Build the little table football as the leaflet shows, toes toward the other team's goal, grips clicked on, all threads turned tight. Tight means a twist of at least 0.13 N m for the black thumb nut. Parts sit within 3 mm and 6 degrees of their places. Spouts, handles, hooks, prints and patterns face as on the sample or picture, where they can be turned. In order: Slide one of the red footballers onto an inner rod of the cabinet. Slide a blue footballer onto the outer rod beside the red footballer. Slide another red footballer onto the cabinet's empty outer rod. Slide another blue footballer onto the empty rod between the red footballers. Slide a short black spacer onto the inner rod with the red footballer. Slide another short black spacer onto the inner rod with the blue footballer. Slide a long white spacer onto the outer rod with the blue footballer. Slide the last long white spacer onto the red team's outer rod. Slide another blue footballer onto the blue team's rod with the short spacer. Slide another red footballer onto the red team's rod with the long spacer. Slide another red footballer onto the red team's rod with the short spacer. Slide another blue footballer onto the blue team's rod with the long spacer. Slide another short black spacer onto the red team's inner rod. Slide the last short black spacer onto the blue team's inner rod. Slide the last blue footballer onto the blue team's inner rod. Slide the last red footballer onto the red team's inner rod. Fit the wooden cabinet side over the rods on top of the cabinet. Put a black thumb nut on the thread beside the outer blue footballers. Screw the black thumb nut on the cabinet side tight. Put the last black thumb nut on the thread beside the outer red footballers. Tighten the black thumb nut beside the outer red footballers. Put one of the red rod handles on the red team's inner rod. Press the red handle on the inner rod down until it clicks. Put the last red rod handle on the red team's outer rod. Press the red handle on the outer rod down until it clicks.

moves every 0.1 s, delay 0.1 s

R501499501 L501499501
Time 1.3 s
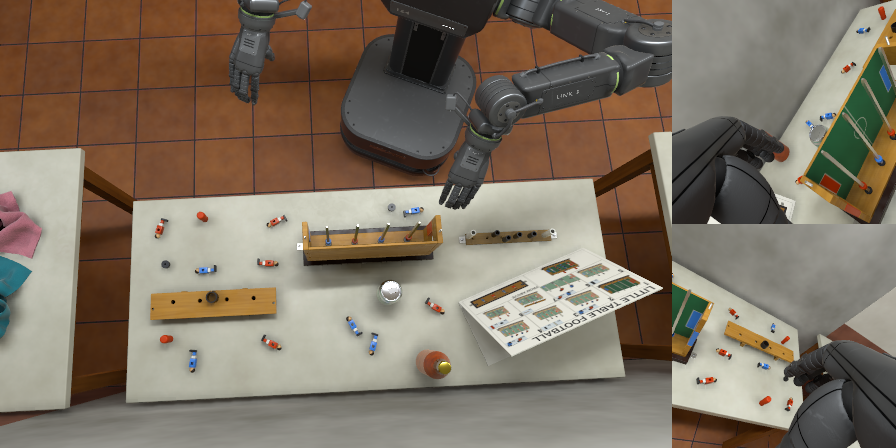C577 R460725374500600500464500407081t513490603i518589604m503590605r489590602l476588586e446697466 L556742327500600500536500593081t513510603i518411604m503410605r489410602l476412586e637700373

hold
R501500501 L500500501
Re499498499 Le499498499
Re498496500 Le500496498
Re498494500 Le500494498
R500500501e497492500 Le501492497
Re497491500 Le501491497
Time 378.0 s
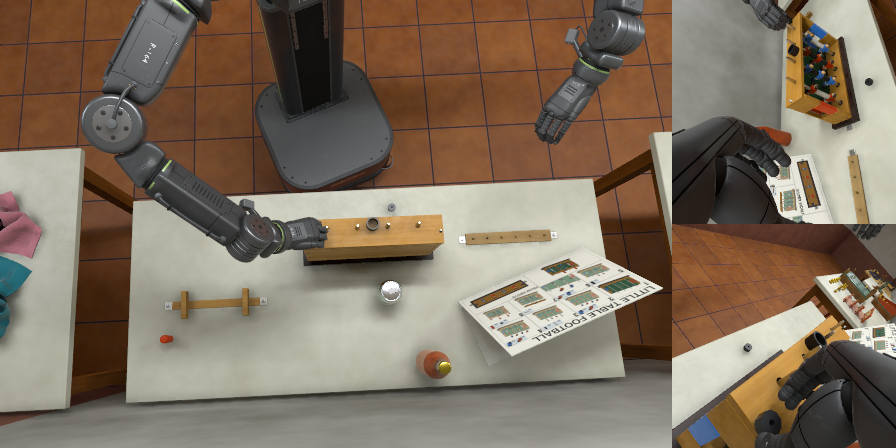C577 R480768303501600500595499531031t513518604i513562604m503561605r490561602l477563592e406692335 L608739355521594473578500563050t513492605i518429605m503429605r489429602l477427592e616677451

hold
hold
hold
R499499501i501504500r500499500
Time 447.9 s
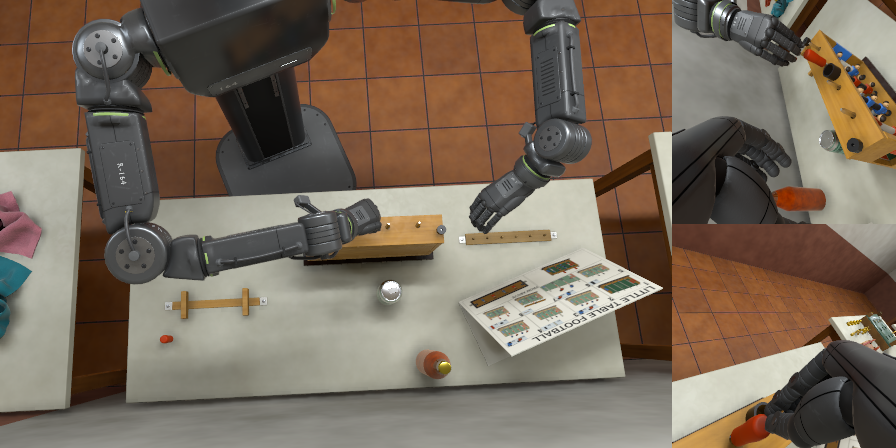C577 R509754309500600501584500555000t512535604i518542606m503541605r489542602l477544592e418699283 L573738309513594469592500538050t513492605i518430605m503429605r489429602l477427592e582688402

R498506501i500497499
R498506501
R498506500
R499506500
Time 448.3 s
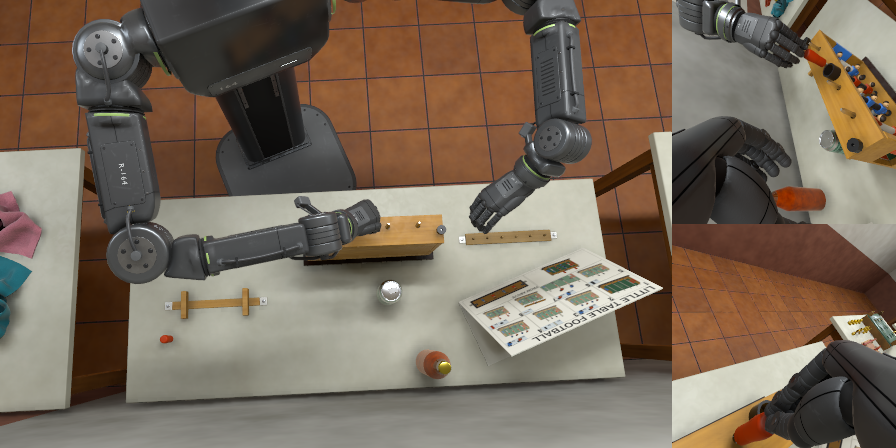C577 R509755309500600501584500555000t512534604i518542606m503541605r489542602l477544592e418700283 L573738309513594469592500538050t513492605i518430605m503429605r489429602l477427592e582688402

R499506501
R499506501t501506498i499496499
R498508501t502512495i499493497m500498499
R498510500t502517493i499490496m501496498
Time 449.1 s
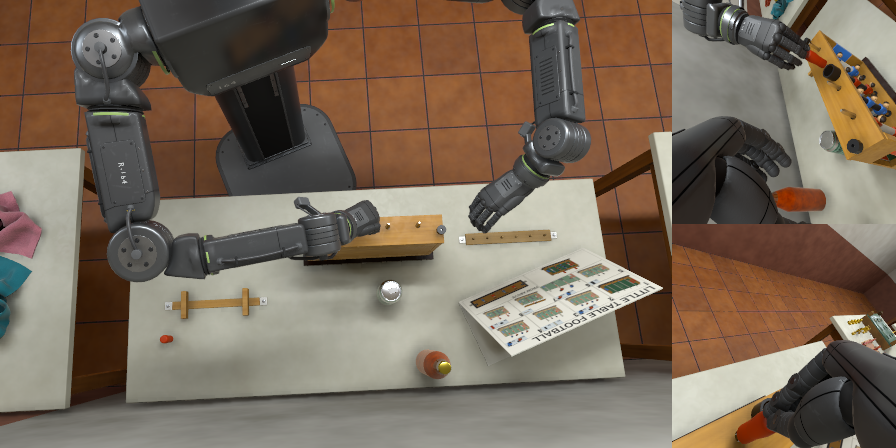C577 R509757309500600500584499555000t512536604i519541605m504540604r489542602l477544592e418701284 L573737309513594469592500538050t513492605i518430605m503429605r489429602l477427592e582688402

Rt502514494m500497499
hold
hold
R499504500t502511496i499495498m500499500r500502500l499502500e501498499
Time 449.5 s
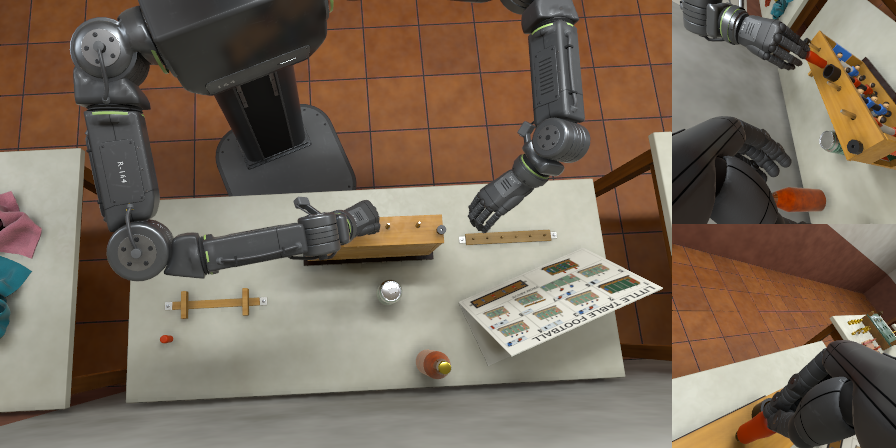C577 R509757309500600500584500555000t512536603i519541605m504540604r489542602l477544592e419701284 L573737309513594469592499538050t513492605i518430605m503429605r489429602l477427592e582689401

R499495500t502498499i499505500m499509501r500509501l499509501
R499493500t501484501i499518501m499515502r500518501l499516501
Rt501480501i499521501m500519502r500515500l500518500
Rt500483501i500518500m500515500r501508499
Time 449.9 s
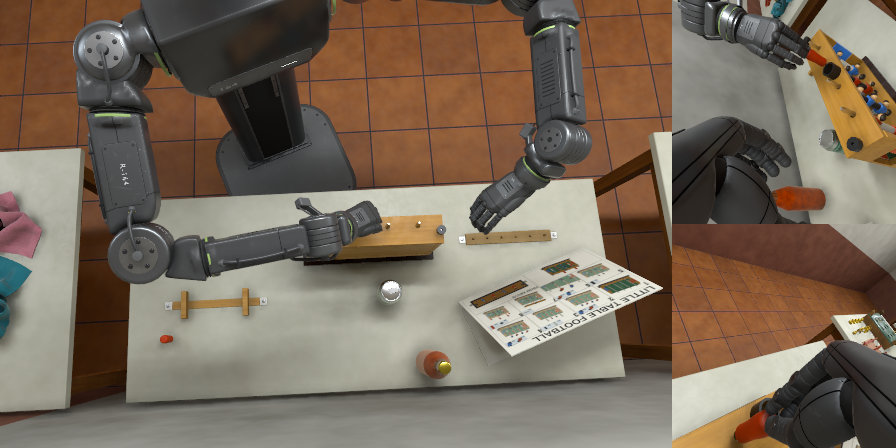C577 R509756308499600501584500555009t513529604i518549607m503550605r489554603l476555593e419700283 L574738308513594469592500538050t513492605i518430605m503429605r489429602l477427592e582689402

Ri500509498m500510499r500507499l501507499
Ri500503499
Rm500502500r500504500
Ri500501500
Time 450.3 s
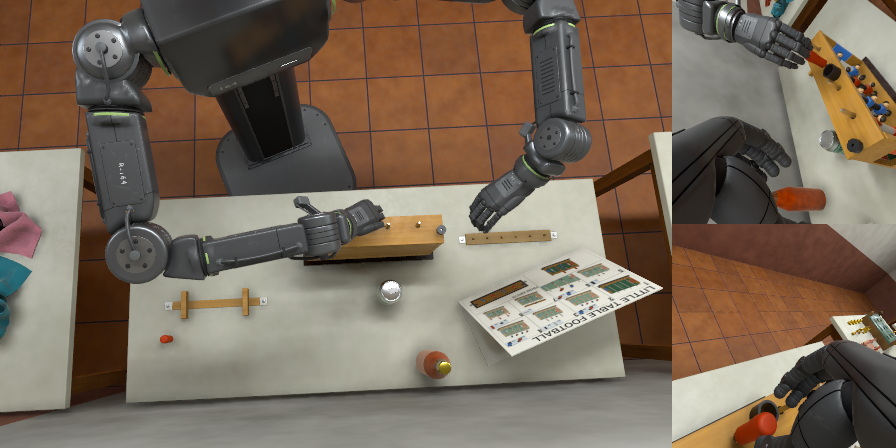C577 R509755309500600501584500555034t513516604i518563605m503563605r489563602l477565592e418699283 L573737309513594469592500538050t513492605i518430605m503429605r489429602l477427592e582688402

hold
hold
hold
hold
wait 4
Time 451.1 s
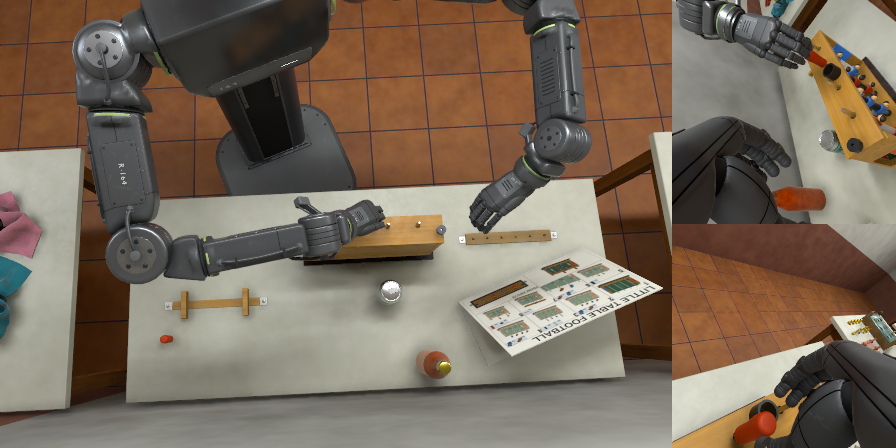C577 R509755309500600501584500555035t512515604i518563605m503563605r490563602l477565592e418699283 L573738309513594469592500538050t513492605i518430605m503429605r489429602l477427592e582688402

R499500501
R499505501
R500511501
R499516501
R499517502
R499513501
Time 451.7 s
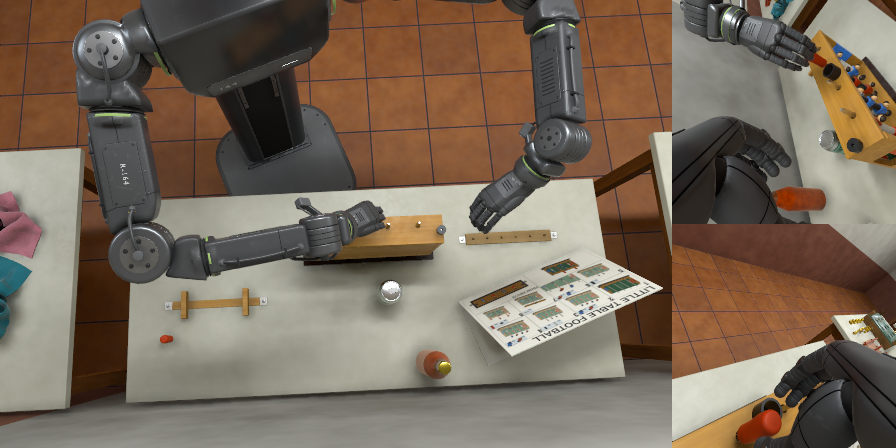C577 R509758309500600501584500555035t512515604i518563605m503563605r490563602l477565592e419701284 L573738309513594469592500538050t513492605i518430605m503429605r489429602l477427592e582688402

hold
R499502501
hold
hold
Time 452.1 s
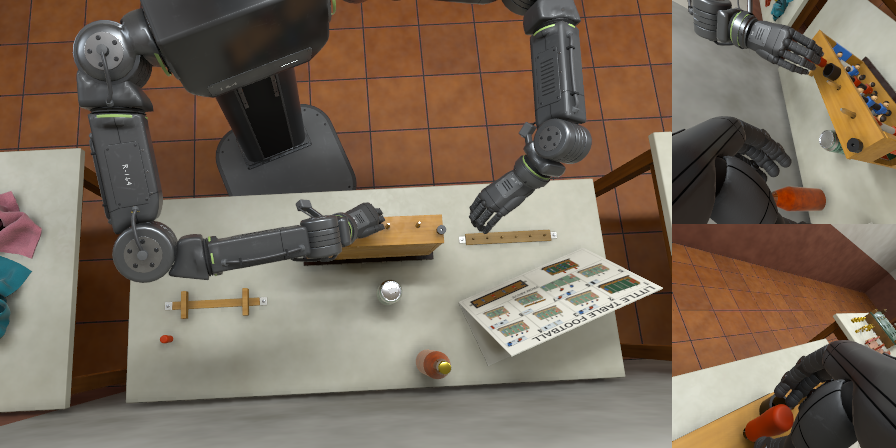C577 R509761309500600501584500555035t512515604i518563605m503563605r490563602l477565592e419703284 L573738309513594469592500538050t513492605i518430605m503429605r489429602l477427592e582688402

Rt500505500i500495500m500495500r500495500l500495500
hold
Rt500505500i500495500m500495500r500495500l500495500
Rt500504500i500495500m500495500r500495500l500495500
Rt500504500i500495500m500495500r500495500l500495500
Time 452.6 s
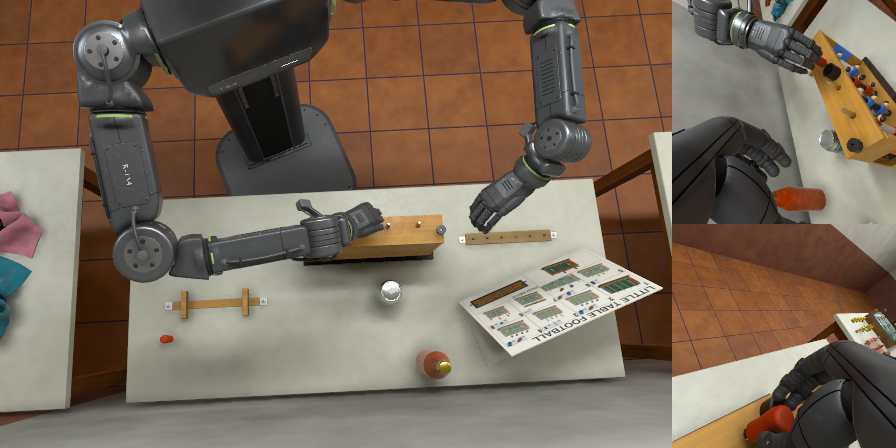C577 R509761309500600501584500555025t513521604i518558605m503558605r490558602l477560592e419703284 L573738309513594469592500538050t513492605i518430605m503429605r489429602l477427592e582688402

Rt500504500i500495500m500495500r500495500l500495500
Rt500499500i500495500m500495500r500495500l500495500
Ri500495500m500495500r500495500l500495500
Ri500495500m500495500r500495500l500495500
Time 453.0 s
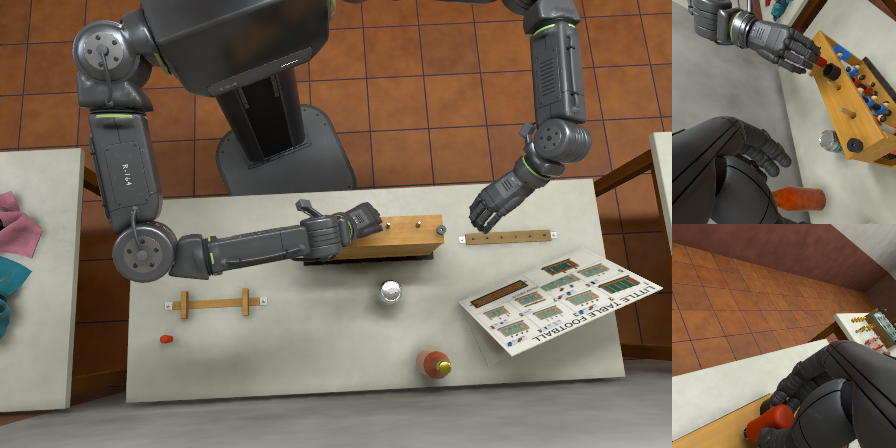C577 R509761309500600501584500555018t513522605i518552605m503552605r490552602l476553592e419703284 L573738309513594469592500538050t513492605i518430605m503429605r489429602l477427592e582688402

Rm500500499r500494500l500495500
Rt502519495i499492497m500496498
Rt504535485i499484492m501491496
Rt505539480i499480490m501489495
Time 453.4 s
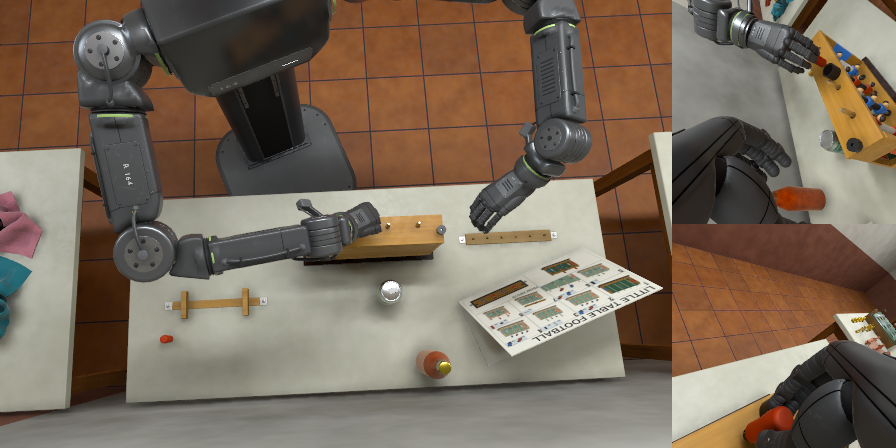C577 R509761309500600501584500555015t513522604i518549606m503551605r490546602l476548592e419703284 L574738309513594469592500538050t513492605i518430605m503429605r489429602l477427592e582688402

Rt503531486i499483492m501490496
Ri499481491m500488494r500499500l501498500
Rt504532485i499480491
Rt505536481i499478489m501487494
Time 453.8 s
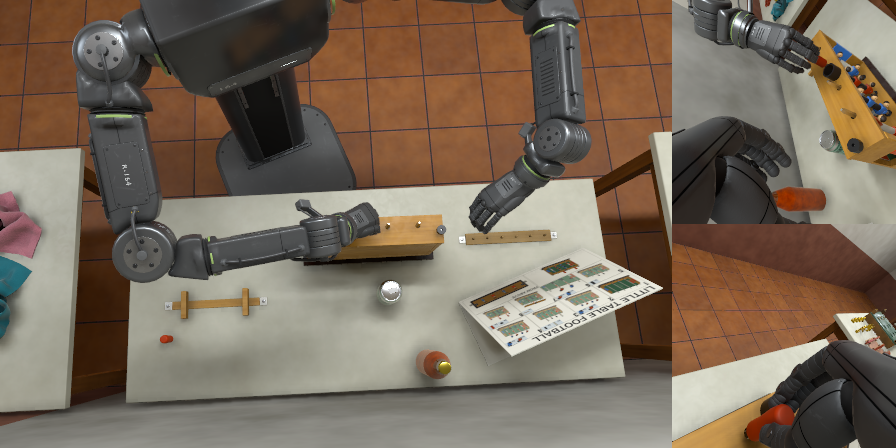C577 R509761309500600501584500555013t512525604i516550605m503550605r490545602l477547592e419703284 L573738309513594469592500538050t513492605i518430605m503429605r489429602l477427592e582688402

Rt506540477i501476488m502486494
Rt506541475i499475487m502485493
Ri498476487
Rm500484492
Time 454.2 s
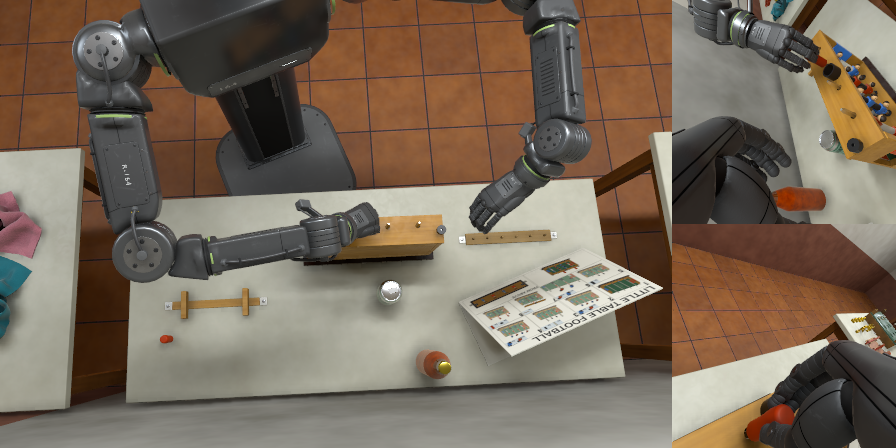C577 R509761309500600501584500555012t513525604i518549605m504551606r490544602l477546592e419703284 L573738309513594469592500538050t513492605i518430605m503429605r489429602l477427592e582689402

R499499501
R499498501
hold
Rt505539478i498477488m498485492
R499498501t505539477
Rt505541475i498476487m500484492
